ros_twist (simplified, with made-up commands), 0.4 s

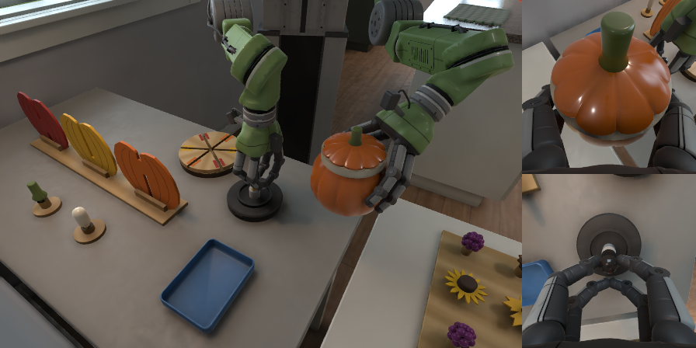R 435 -84 83, 0 0 -100, -78 63 0, 19, tips 18 -17 146, 18 18 146, -18 6 142, -18 -5 142. L 510 89 172, 29 -63 -72, -90 -43 0, 122, tips 18 69 147, 18 -69 147, -18 -67 147, -18 68 147. Base. Camera 923 -36 528, -75 -7 -66, -9 100 0

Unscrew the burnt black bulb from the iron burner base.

right_twist: {linear: {x: -0.033, y: 0.007, z: 0.001}, angular: {x: 0.01, y: 0.00, z: 2.06}}
right_gripper: {position: 0.004}
right_thumb: {thumb_x: 0.000, thumb_y: 0.000, thumb_z: 0.000}
right_index: {index_x: 0.000, index_y: 0.000, index_z: 0.000}
right_middle: {middle_x: 0.000, middle_y: 0.000, middle_z: 0.000}
right_ring: {ring_x: 0.000, ring_y: 0.000, ring_z: 0.000}
left_twist: {linear: {x: 0.000, y: 0.000, z: 0.000}, angular: {x: 0.00, y: 0.00, z: 0.00}}
left_gripper: {position: 0.108}
left_thumb: {thumb_x: 0.000, thumb_y: 0.000, thumb_z: 0.000}
left_index: {index_x: 0.000, index_y: 0.000, index_z: 0.000}
left_middle: {middle_x: 0.000, middle_y: 0.000, middle_z: 0.000}
left_ring: {ring_x: 0.000, ring_y: 0.000, ring_z: 0.000}
cmd_vel: {linear: {x: 0.000, y: 0.000}, angular: {z: 0.000}}
